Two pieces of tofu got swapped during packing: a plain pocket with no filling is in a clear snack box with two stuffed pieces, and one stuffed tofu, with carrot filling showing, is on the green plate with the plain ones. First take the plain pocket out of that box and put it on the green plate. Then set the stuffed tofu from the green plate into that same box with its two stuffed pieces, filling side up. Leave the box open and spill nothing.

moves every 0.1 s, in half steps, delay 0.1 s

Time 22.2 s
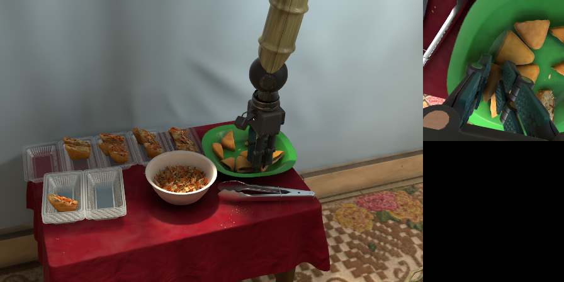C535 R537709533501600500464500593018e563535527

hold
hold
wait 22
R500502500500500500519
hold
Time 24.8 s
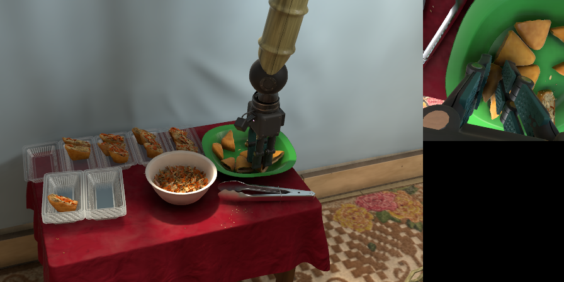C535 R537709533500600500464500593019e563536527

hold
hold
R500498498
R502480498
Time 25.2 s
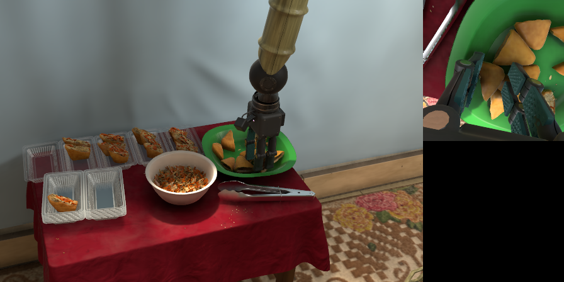C535 R537709533500600500464500593037e563536527

R502460504
R500446518500496496500
R498448538503492490500
R496470566508486483500
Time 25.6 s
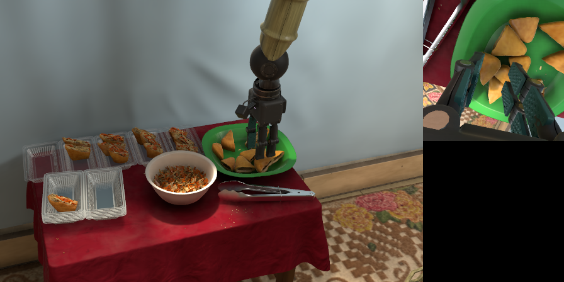C535 R538700536502600501462500593037e567529528

R496492586511482479500
R496504586511482479500
R497506576510484483500
R498506554508488487500
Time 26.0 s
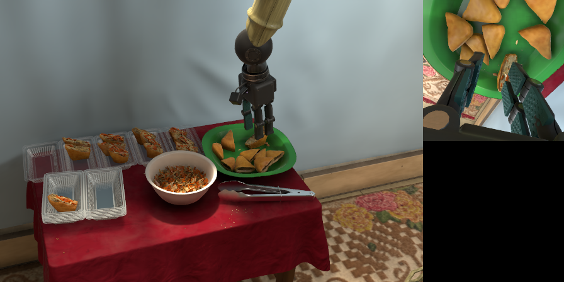C535 R537698555517598510450500586037e568530531

R500506536505492491500
R500502518
hold
hold
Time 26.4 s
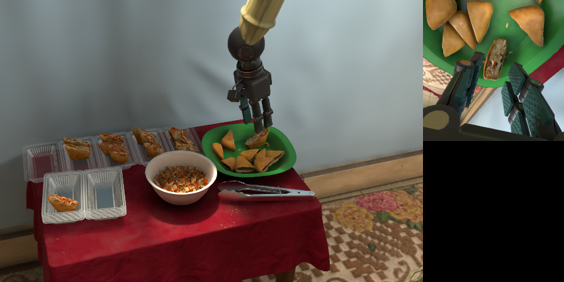C535 R537698560520597512447500585037e567532531

hold
R498522498500500500503
R494542497
R494550497
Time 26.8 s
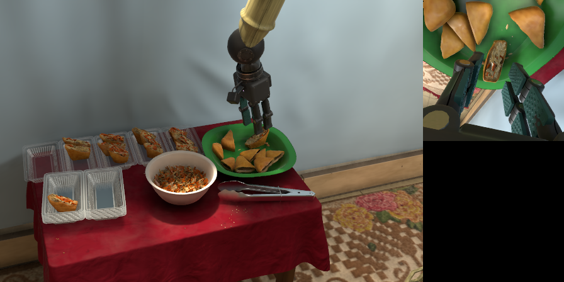C535 R536701560521597512447500585040e566534531

R496544498502498500500
R500536498
R500528500
R500516500
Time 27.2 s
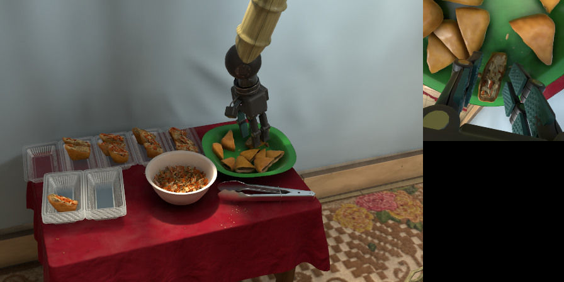C535 R536709559521597513446500584040e562542531

hold
hold
hold
hold
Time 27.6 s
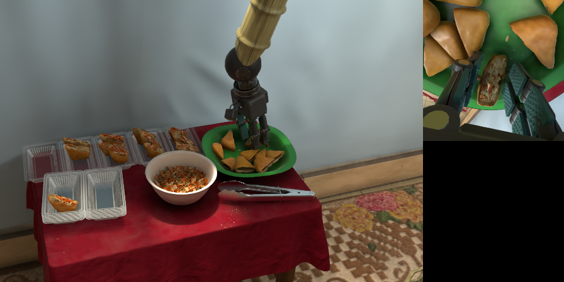C535 R536711559520597513446500584040e561543531

hold
hold
hold
hold
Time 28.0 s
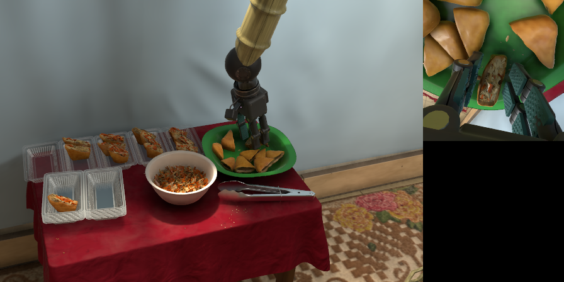C535 R536710559520597513446500584040e561543531

hold
hold
hold
hold
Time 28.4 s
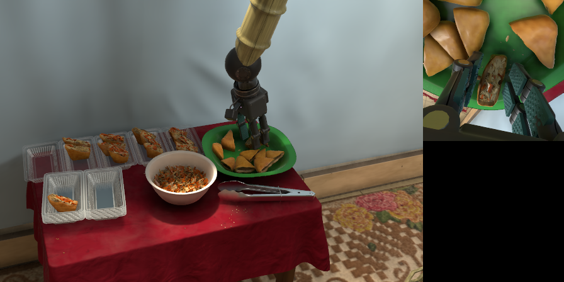C535 R536710559520597513446500584040e561543531

hold
hold
hold
hold
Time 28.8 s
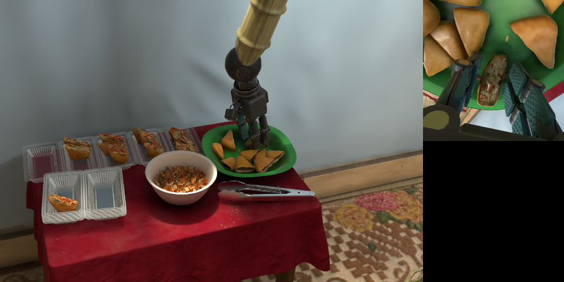C535 R536710559520597513446500584040e561543531

hold
hold
hold
hold
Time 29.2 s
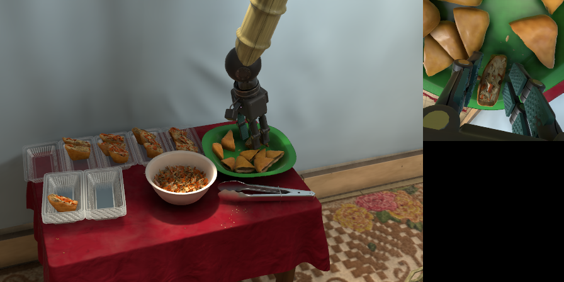C535 R536710559520597513446500584040e561543531

hold
hold
hold
hold
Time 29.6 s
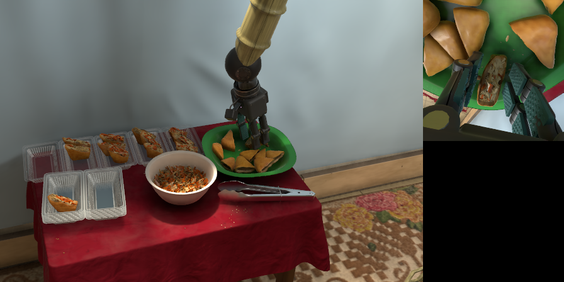C535 R536710559520597513446500584040e561543531

hold
hold
hold
hold
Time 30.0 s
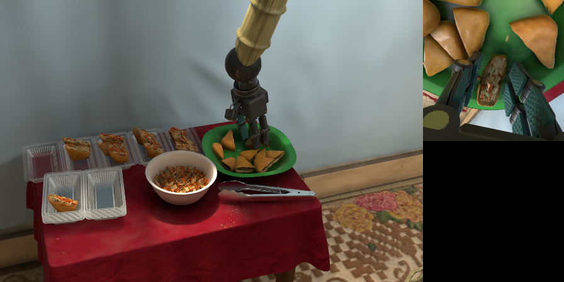C535 R536710559520597513446500584040e561543531

hold
hold
hold
hold
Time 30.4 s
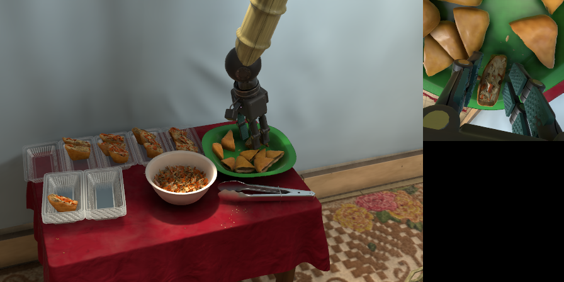C535 R536710559520597513446500584040e561543531

hold
hold
hold
hold
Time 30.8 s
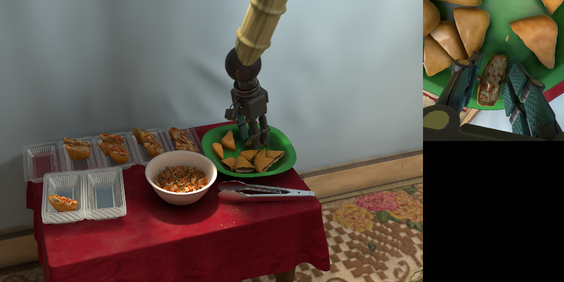C535 R536710559520597513446500584040e561543531

R500502500500500500484
hold
hold
hold
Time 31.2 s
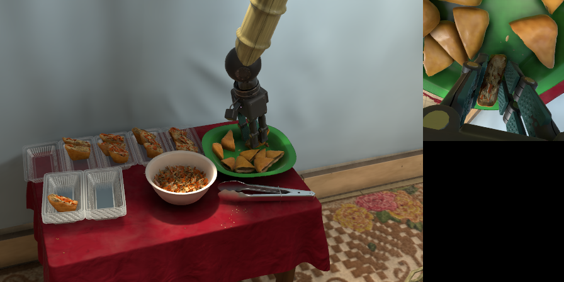C535 R536710559520597513446500584026e561543531

R500492500
R500472500
R496450500
R490434497500502502500
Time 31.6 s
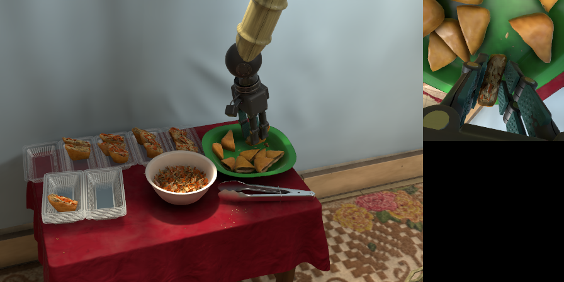C535 R535704559520597513446500584025e563538530

R475432491498504504500
R449442486495504507500
R426460481495504511500
R410480475494506513500
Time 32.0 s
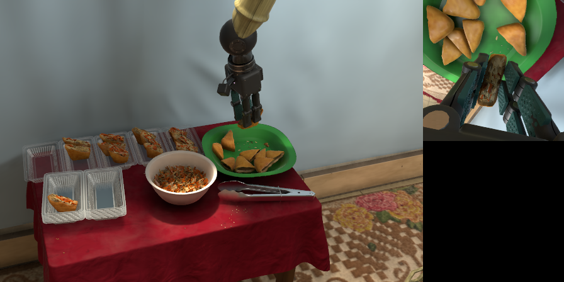C535 R525692556515598510449499586025e568529531

R403494472492508513500
R399498472492508515500
R400498474492506517500
R401498472494506517500
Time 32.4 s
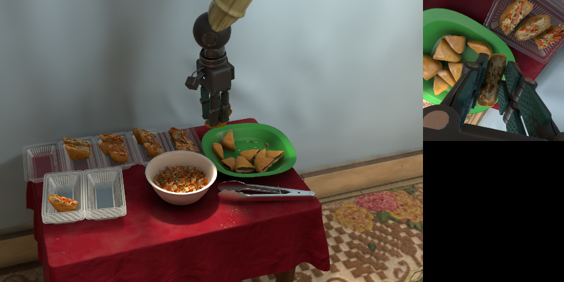C535 R504690551505600504453498588025e566534532

R401502472494508517500
R399504472492508517500
R399504472492506517500
R399506472494506517500
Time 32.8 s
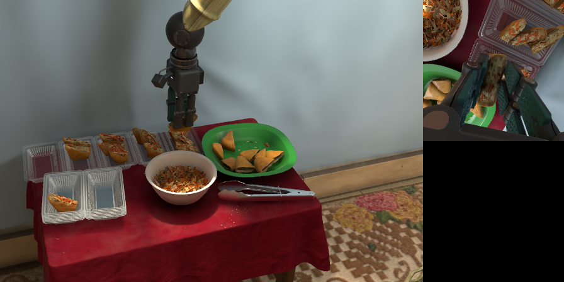C535 R485690545495600500458498591025e564540533

R399510470494508517500
R399512472492508517500
R400514474492508517500
R401516472494506517500
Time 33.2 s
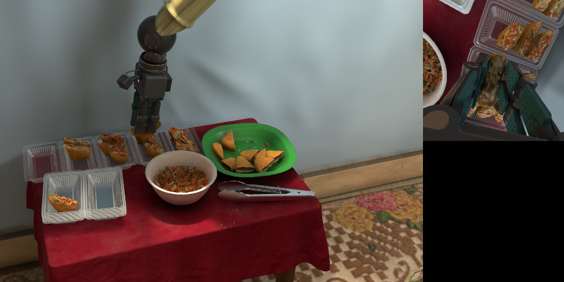C535 R463691539484599495463499593025e559551532

R401516472494506517500
R401518472494508517500
R406518475494508517500
R416516476494506515500
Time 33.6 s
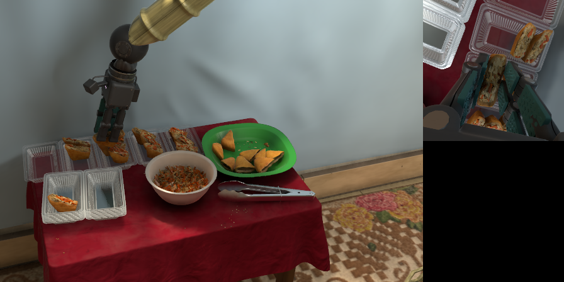C535 R439695533471595491469500595025e552571527

R434512480496504514500
R453510486497504510500
R471506493
R488504497500500504500
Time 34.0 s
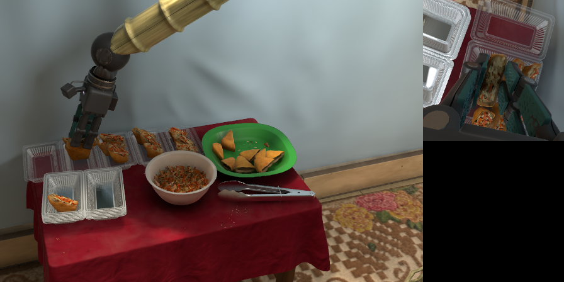C535 R428696530465593489472501596025e550582524

hold
hold
hold
hold
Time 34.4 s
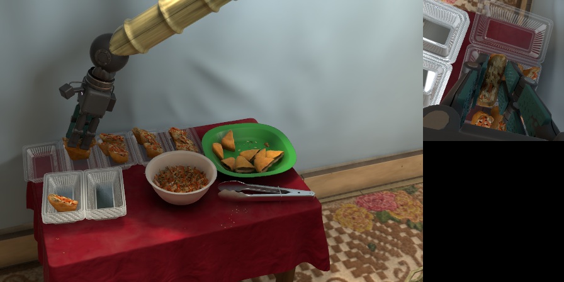C535 R428697530464593489471500596025e550581524

hold
hold
hold
hold
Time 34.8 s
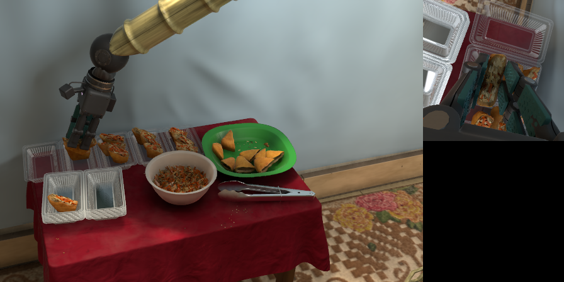C535 R428697530464593489471500596025e550581524

hold
hold
hold
hold
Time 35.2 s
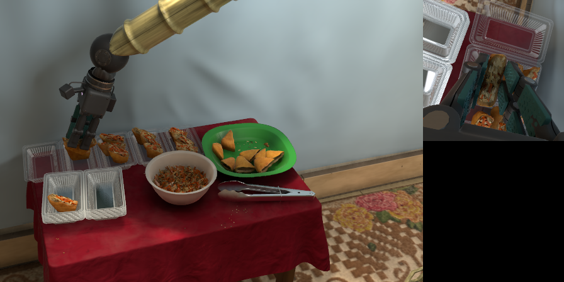C535 R428697530464593489471500596025e550581524

hold
hold
hold
hold
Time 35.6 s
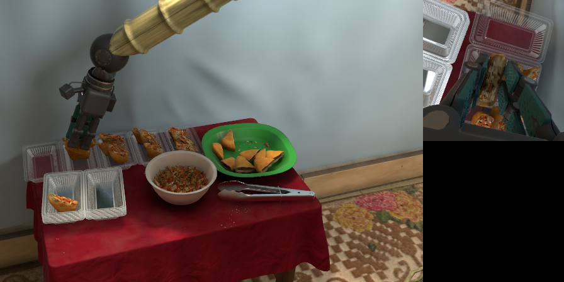C535 R428697530464593489471500596025e550581524

hold
hold
hold
hold
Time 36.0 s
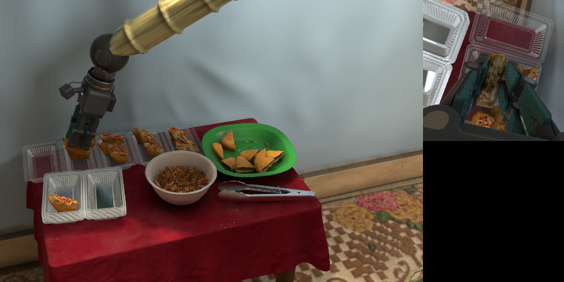C535 R428697530464593489471500596025e550581524

hold
hold
hold
hold
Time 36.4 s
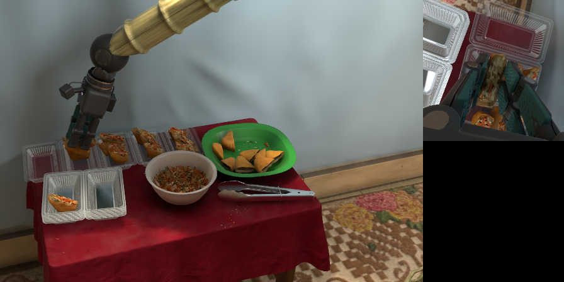C535 R428697530464593489471500596025e550581524

hold
hold
hold
hold
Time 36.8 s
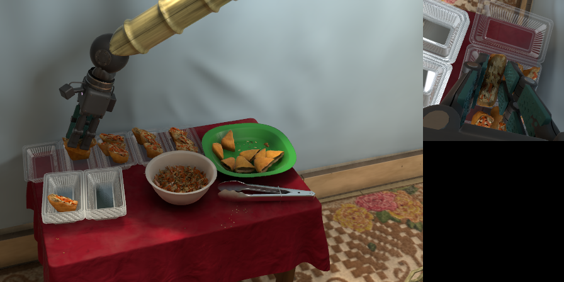C535 R428697530464593489471500596025e550581524

hold
hold
hold
hold
